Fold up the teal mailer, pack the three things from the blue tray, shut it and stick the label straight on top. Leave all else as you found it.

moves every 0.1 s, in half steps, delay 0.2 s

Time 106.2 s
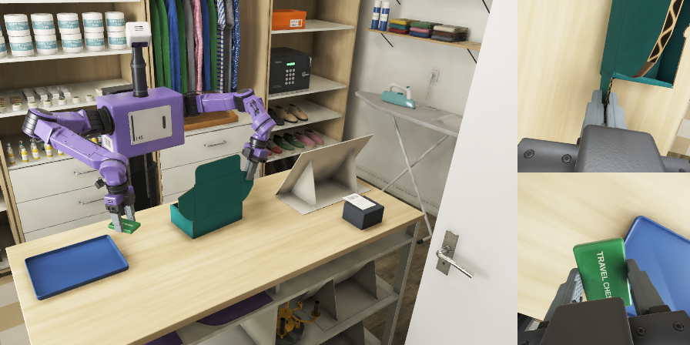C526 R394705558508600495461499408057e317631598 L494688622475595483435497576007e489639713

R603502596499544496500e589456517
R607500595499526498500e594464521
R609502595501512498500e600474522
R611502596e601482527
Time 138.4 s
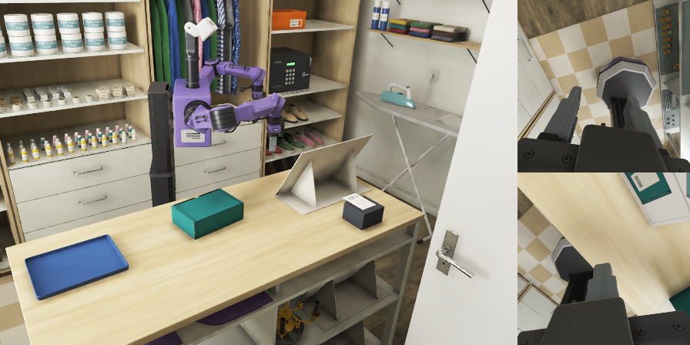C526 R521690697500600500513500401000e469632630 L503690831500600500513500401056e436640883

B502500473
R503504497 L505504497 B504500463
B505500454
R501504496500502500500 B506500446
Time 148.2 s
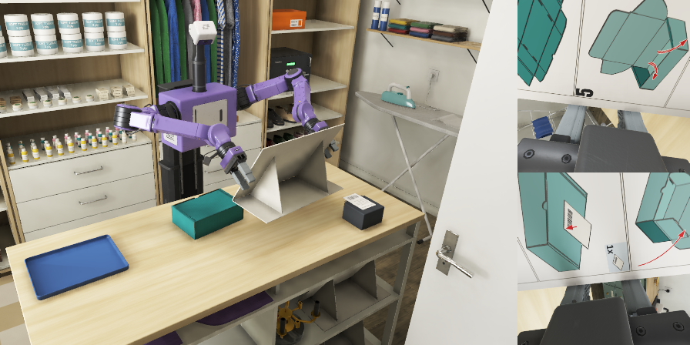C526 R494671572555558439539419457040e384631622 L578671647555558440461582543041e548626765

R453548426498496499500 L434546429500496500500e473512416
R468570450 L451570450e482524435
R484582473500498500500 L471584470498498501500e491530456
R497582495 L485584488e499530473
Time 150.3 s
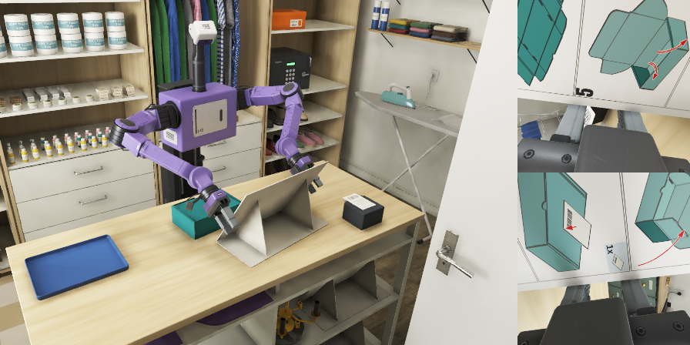C526 R483703553557557441540418458040e380646619 L564703631557557441460582541040e542637739

R493502494 L508502510e509500515
R479500486 L517500523e516500527
R462490488 L514490541
R449476505 L498476553499498502500
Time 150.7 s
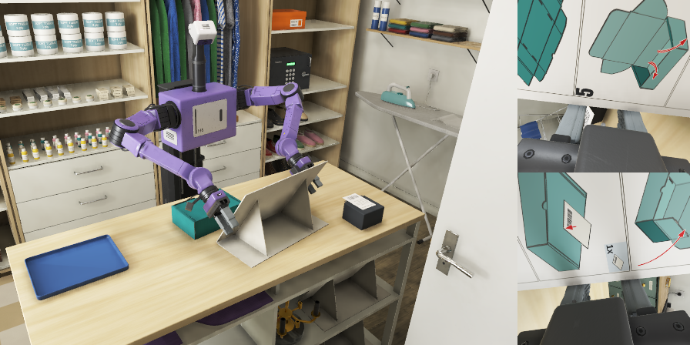C526 R483703553557557441540418459040e379646619 L565703632557557441460582541040e543638740

R436460539509506498500 L474460576499494510500
R428452570521512497500 L458452596499488520500
R435460597541526494500 L455462614498474541500e517454600
R449478613557538494500 L463478625495460557500e516468605
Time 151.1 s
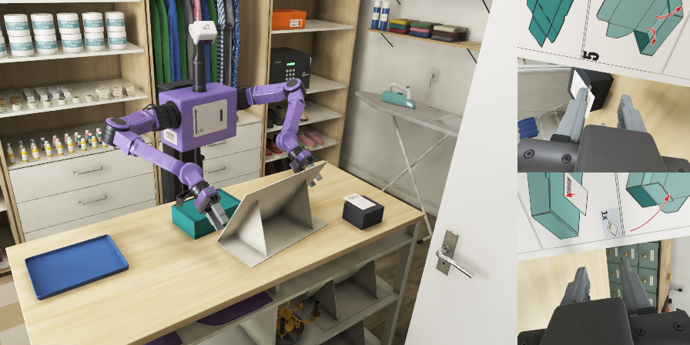C526 R473698555556559442538419456040e371646622 L564698642556559442457581540040e546634748

R463492618567550495500 L470492629497448567500e512480603
R467498617569556498500 L473498627498442570500e506484601
R467496617566560499500 L471498627502438569500e501486598
R463496618564564502500 L468496628505436566500e496490594
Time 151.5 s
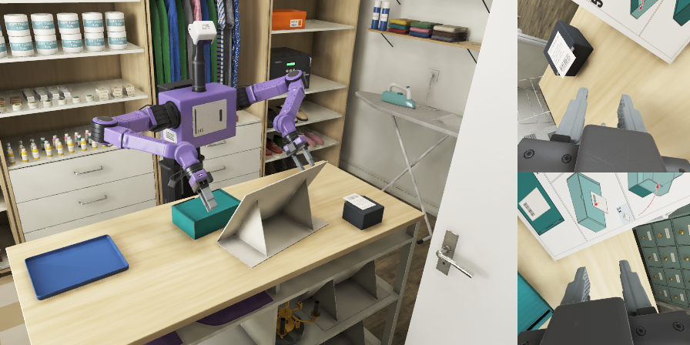C526 R464694574546574452521438425040e360646626 L557693664547574452425562523040e549628766

R462494620561566506500 L468494630508434562500e491492589
R462494620560570510500 L470494631511430559500e488494586
R464492621554572514500 L470494629516428556500e485496579
R464492619551572518500 L470494629520426551500e482500576
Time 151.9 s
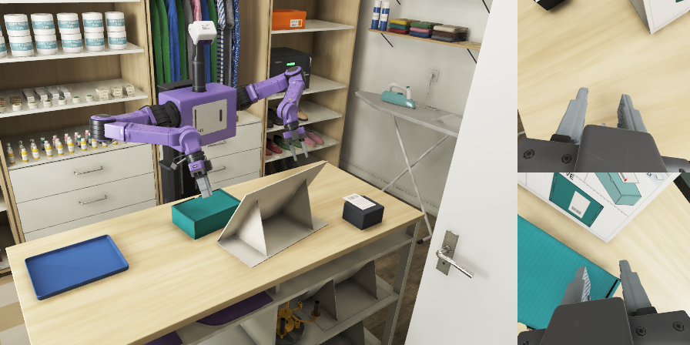C526 R458693595530590468488471405040e358644628 L552692686530590468405529490040e549627783

R463492616546572521500 L469492624523426545500e482502570
R465492611542570521500 L470492620524430542500
R469492593534560521500 L475492601524440533500
R477496571524546519500 L480496577521454524500
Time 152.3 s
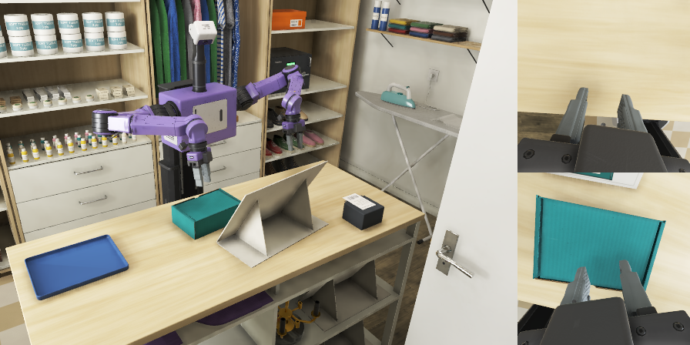C526 R451691615512599487449495414040e361639627 L547690708512598487413504451040e546628797

R487498542515528512500 L488498544515472514500
hold
hold
hold
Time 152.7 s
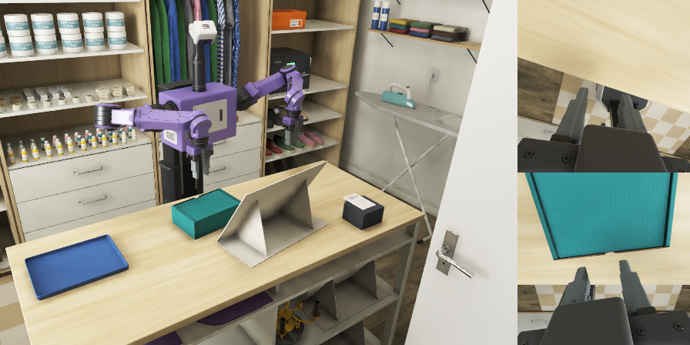C526 R448689627501600499429500430040e363633628 L544689721501600499428499430040e544630805

hold
hold
hold
L501502502
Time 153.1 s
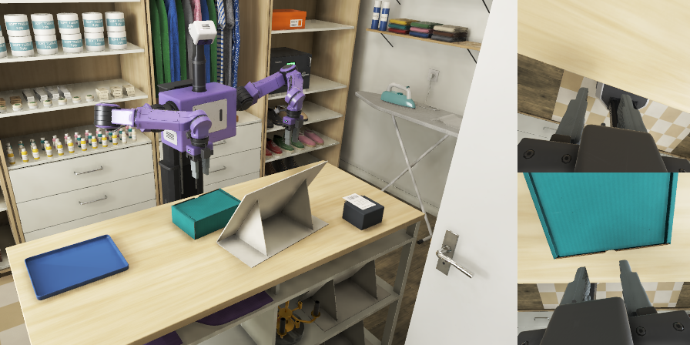C526 R448689627500600500428500430040e364633628 L544689721500600500429500430040e544629805

R499504502 L501504504
hold
hold
hold
hold
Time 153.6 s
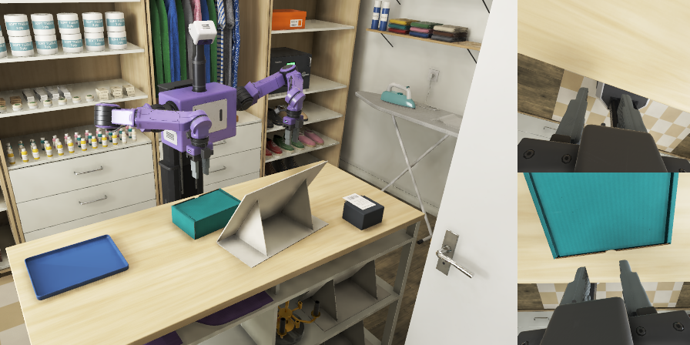C526 R448690627500600500428500430040e364633628 L544689722500600500429500430040e544630805

R500502500
L499502496499500502500
L495504488497500505500
L486508474491498512500
L478510459483496518500
L472510441477494523500
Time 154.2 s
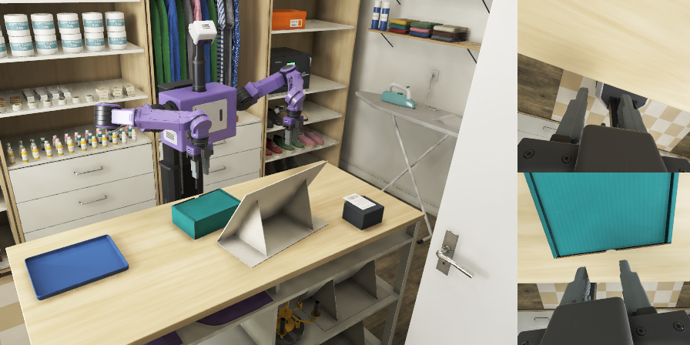C526 R448689627500600500428500430040e364633628 L544690721499600499429499430040e544629805

L469508423471494530500
L467504406464492534500
L469500390457488536500
L475492375451484537500
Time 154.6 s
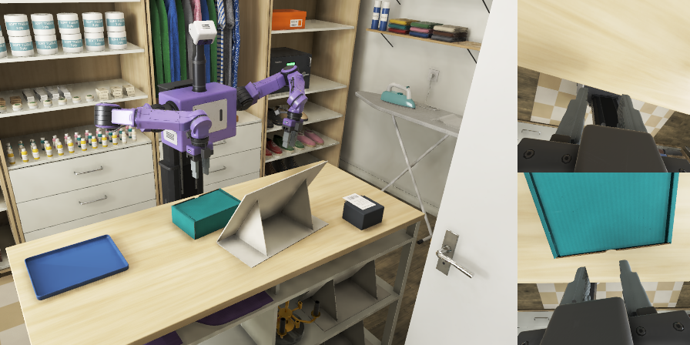C526 R448689627500600500428500430040e364633628 L539691712486598488432481429040e545630802

L486484364445478535500
L501476355439472534500
L518470352436466531500
L541468354435460528500e517528461
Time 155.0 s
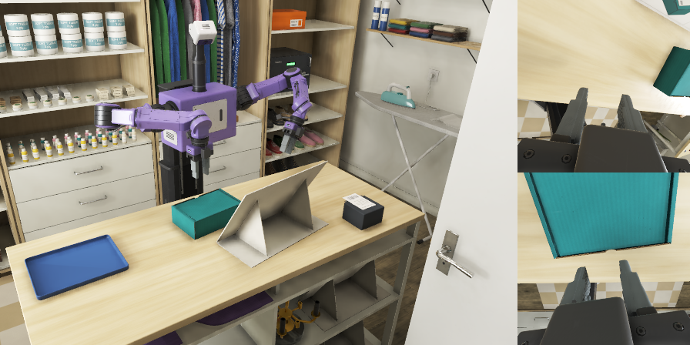C526 R448689627500600500428500430040e364633628 L535690691468586461445449433040e548632796

L562468361436454522500e515528460
L583472373439448519500e515532460
L601478390445444514500
L617488411451438512500
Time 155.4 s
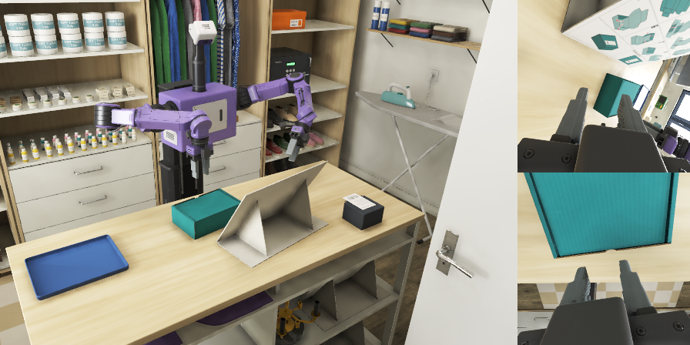C526 R448689627500600500429500430040e364633628 L540685665467559426470419449040e551637788

L626500432459436508500
L628510453465434505500
L625522473472436503500e506540470
L617532489481440503500e504540476
